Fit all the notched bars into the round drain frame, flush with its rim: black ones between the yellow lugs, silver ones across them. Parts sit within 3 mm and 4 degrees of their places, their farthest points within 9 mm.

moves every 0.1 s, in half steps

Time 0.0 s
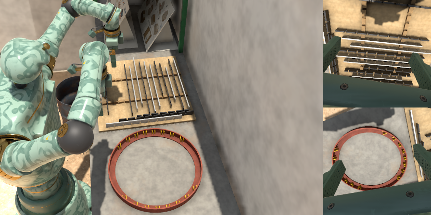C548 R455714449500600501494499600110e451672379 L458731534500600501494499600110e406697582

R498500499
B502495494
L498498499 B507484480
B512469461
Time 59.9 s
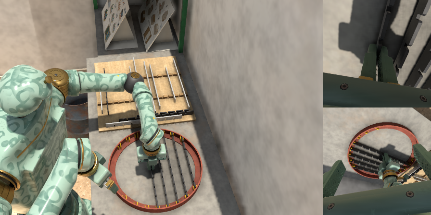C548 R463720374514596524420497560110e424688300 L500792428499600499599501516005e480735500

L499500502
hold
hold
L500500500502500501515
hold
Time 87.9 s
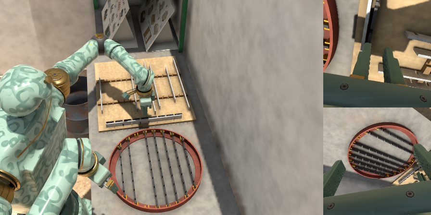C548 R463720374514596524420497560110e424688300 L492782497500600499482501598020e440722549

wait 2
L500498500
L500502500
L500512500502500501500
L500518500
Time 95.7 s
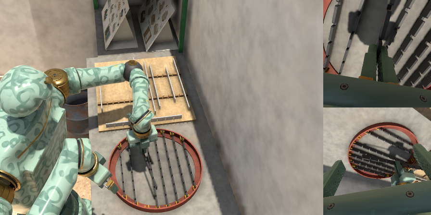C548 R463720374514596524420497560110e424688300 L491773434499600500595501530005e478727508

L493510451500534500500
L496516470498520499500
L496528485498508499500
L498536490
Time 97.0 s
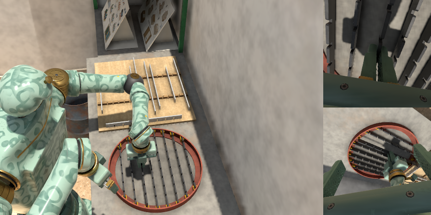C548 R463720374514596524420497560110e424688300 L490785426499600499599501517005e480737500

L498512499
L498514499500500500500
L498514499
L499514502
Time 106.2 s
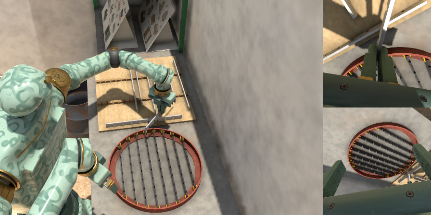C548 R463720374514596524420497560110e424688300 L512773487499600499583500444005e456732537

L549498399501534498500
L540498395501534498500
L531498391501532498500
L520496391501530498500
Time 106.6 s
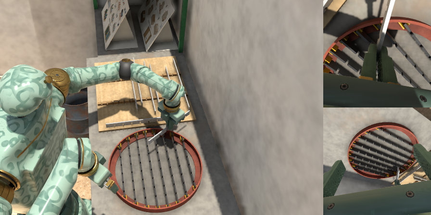C548 R463720374514596524420497560110e424688300 L520773465499600500567500426005e471735520

L512496389498530499500
L504496388498530499500
L498498387501530498500
L492498389501530498500
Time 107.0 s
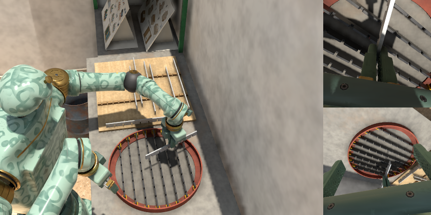C548 R463720374514596524420497560110e424688300 L521773444499600499552500415005e479735502

L485498391499528497500e519508412
L477498389499526497500e513508412
L473498389500524500500
L471496393500524500500
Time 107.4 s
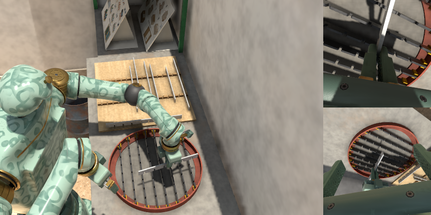C548 R463720374514596524420497560110e424687300 L516773418498600500533500406005e483736483

L468498394499524497500
L469500398499522497500
L474508421500518500500
L482520442500514500500
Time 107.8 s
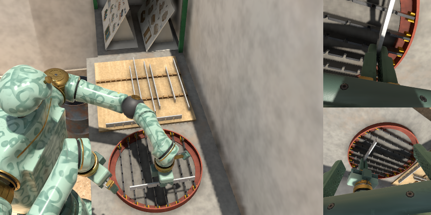C548 R463720374514596524420497560110e424688300 L510775398499600500518500402005e482736465

L490532467
L496538485
L499536497
L500528500
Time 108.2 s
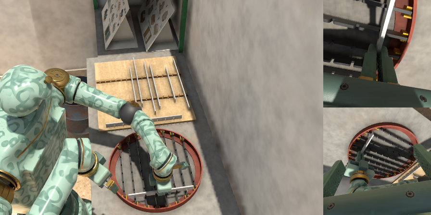C548 R463720374514596524420497560110e424688300 L509782395499600500517500401005e480740461

L499516502
hold
hold
hold
L500502500500502500500e496510498
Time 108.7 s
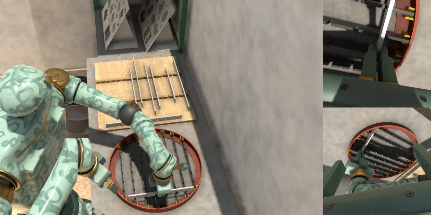C548 R463720374514596524420497560110e424688300 L509784395499600499517500401005e479742461

L500506500498502499500
L497512501
L499512502
L498512499
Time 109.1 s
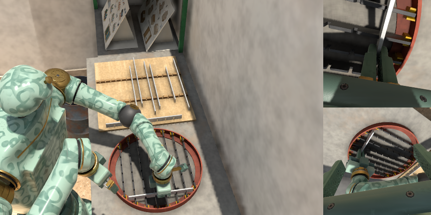C548 R463720374514596524420497560110e424688300 L509786395499600499516499401005e478745461

L499514497
L498516499
L499516502
L499514502
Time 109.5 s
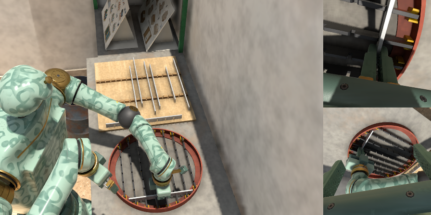C548 R463720374514596524420497560110e424688300 L509790395500600499516499401005e478747461

L500514500
hold
hold
hold
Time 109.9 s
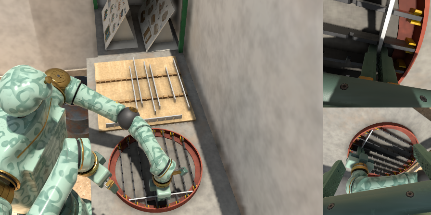C548 R463720374514596524420497560110e424688300 L509792395499600499516499401005e477748461

L497500501500500500515
hold
hold
L500500500
L500492500
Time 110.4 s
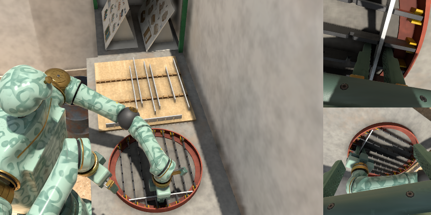C548 R463720374514596524420497560110e424688300 L509792395499600499516499401020e477748461

L500480500
L499460502
L498442505
L495434522500496500500
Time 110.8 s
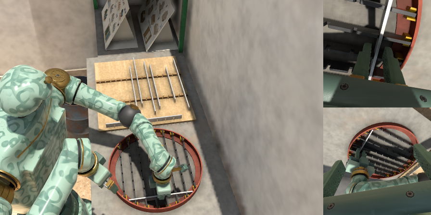C548 R463720374514596524420497560110e424688300 L509785395499600499516499401020e479744461

L489440543500486500500
L484458570500478500500
L478478593500470500500
L475492609502466501500
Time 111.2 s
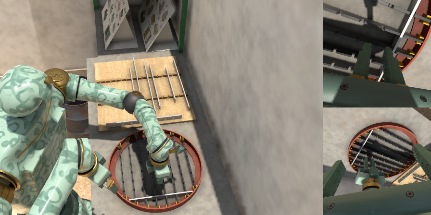C548 R463720374514596524420497560110e424688300 L507775408501600498530498405020e482738477

L474498613501466503500
L475500611501466503500e485496612
L474502613501466503500e475498611
L474502613501466503500e467494608
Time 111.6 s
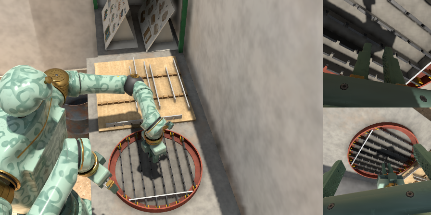C548 R463720374514596524420497560110e424688300 L502775432501600498552498415020e479737501

L475500611501466503500
L475500611502466501500
L475500611502466501500
L474500613501466503500
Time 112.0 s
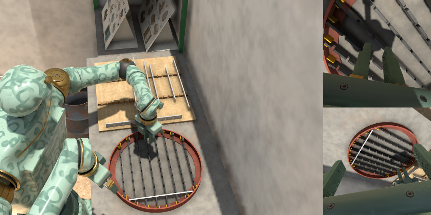C548 R463720374514596524420497560110e424688300 L497775455501600499572499430020e469734523

L475500611501468503500
L475500611500466500500
L475500611500466500500
L475500611502466501500
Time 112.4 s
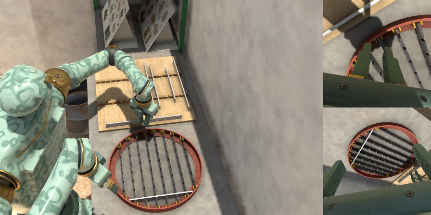C548 R463720374514596524420497560110e424688300 L492775478501600498586498450020e452730541

L475500609501468503500
L475500611501466503500
L475498609502466501500
L475498609502466501500
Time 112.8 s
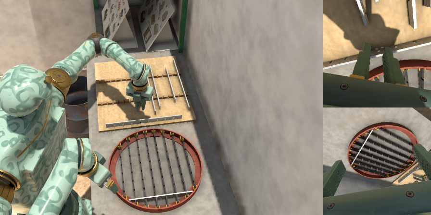C548 R463720374514596524420497560110e424688300 L487776501500600499596500472020e433722552

L475498609500466500500
L475498611500466500500
L475498611500468500500
L476498608500468500500
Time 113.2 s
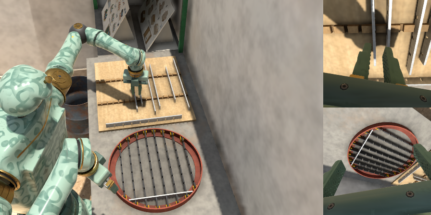C548 R463720374514596524420497560110e424688300 L481775525500600499600500496020e415713556

L478498604500468500500
L481504588502472501500
L485514563502480501500
L490524537502488501500
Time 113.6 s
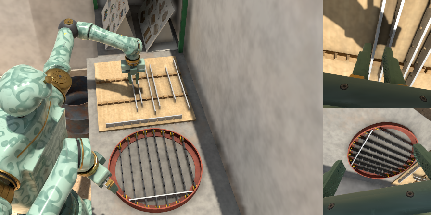C548 R463720374514596524420497560110e424688300 L477777543500600499599500516020e406708556

L497526516
L500520504
hold
L499502497
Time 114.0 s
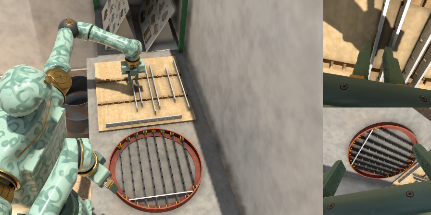C548 R463720374514596524420497560110e424688300 L477781545500600499598500518020e406709556

hold
L500500500
L500502500
L498508499498502499500
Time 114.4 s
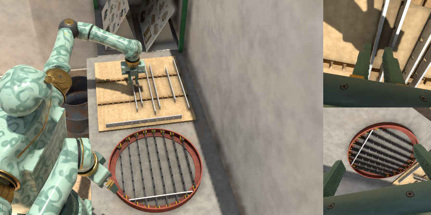C548 R463720374514596524420497560110e424688300 L477781545500600499598500518020e406709556

L496516498
L497520501
L498524499
L500526500
